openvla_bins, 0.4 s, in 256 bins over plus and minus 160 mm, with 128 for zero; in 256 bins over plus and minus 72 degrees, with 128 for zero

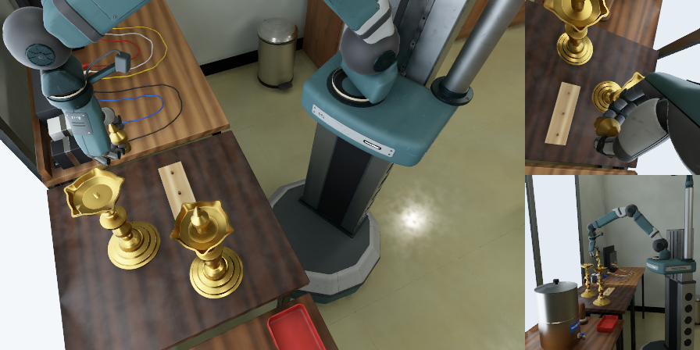R -275 -73 662, 3 -5 100, -6 100 6, 25, tips 15 27 124, 21 66 125, 4 66 125. Base. Camera 855, 1 -56 -83

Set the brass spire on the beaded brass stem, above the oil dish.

104 160 112 128 112 104 27 128 128 128 128 128 128 128 128 128 128 128 128
